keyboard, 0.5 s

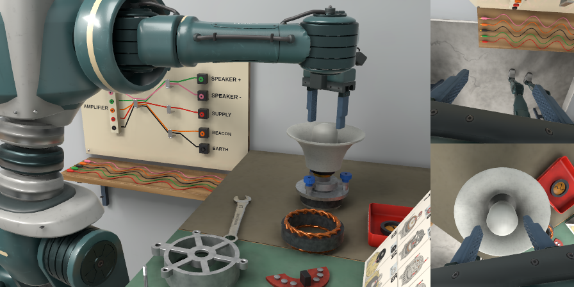R 249 273 999, 0 100 0, 62 0 -78, 70. L -448 230 1414, 0 100 0, 86 0 -51, 110. Base. Camera 481, 0 31 95, 100 2 0

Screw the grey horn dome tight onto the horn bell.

R> a68 r49 w30 z40
